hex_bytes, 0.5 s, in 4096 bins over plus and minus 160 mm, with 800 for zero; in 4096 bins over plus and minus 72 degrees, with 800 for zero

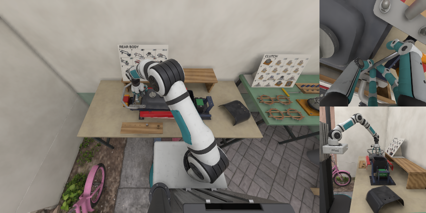R -164 718 586, 5 99 11, -88 0 47, 14, tips 0 -9 146, 61 -20 147, 10 15 147, -10 14 147, -60 -20 147. Base. Head 0 57. Camera 906, 0 84 54, 100 0 0

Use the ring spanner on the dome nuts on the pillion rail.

800800800800800800F748008D27748008008007F779580C8127A180C800800800800800800800800
